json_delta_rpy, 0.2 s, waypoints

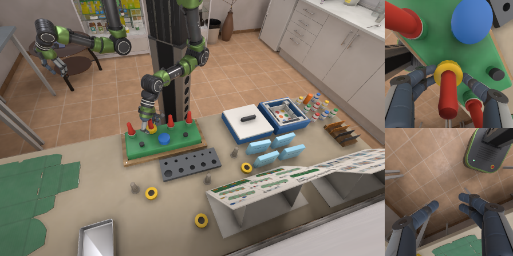R 396 -391 212, 0 0 -100, -37 93 0, 37, tips 0 -28 146, 12 27 147, -12 26 147. L 371 206 95, 0 0 -100, 99 11 0, 44, tips 0 31 145, 12 -31 146, -12 -29 146. Base. Camera 777 655 814, -56 -29 -78, -50 86 4

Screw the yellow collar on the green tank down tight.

{"right": {"position": {"x": 0.3, "y": 0.3, "z": 0.0}, "rotation": {"roll": 0.0, "pitch": 0.1, "yaw": 0.0}, "thumb": {"thumb_x": 0.0, "thumb_y": -0.9, "thumb_z": 0.0}, "index": {"index_x": 0.0, "index_y": 0.5, "index_z": 0.1}, "middle": {"middle_x": 0.0, "middle_y": -0.1, "middle_z": 0.1}}, "left": {"position": {"x": 1.5, "y": 0.8, "z": 1.5}, "rotation": {"roll": -0.1, "pitch": -0.3, "yaw": -0.8}, "grip": 0.23, "thumb": {"thumb_x": 0.0, "thumb_y": -17.1, "thumb_z": -4.6}, "index": {"index_x": 0.0, "index_y": 14.8, "index_z": -3.7}, "middle": {"middle_x": 0.0, "middle_y": 12.6, "middle_z": -2.8}}, "base": {"forward": 0.0, "left": 0.1, "turn_left": 0.0}}
